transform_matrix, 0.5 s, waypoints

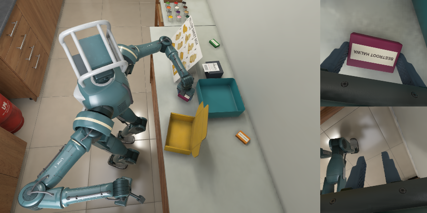R 246 -436 142, -1 0 -100, 1 -100 0, 30. L 454 260 29, 8 16 -98, 91 -41 0, 83. Base. Camera 366 -499 1142, -5 49 -87, 98 20 6
right matrix: 1.000 0.009 -0.009 0.246 0.009 -1.000 -0.001 -0.436 -0.009 0.001 -1.000 0.142; gripper: 0.030
left matrix: 0.406 0.911 0.076 0.454 0.897 -0.413 0.160 0.260 0.177 0.004 -0.984 0.029; gripper: 0.083
base: 0.000 0.000 0.000

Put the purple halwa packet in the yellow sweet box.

left matrix: 0.784 0.604 0.144 0.467 0.594 -0.797 0.105 0.109 0.178 0.003 -0.984 0.135; gripper: 0.079
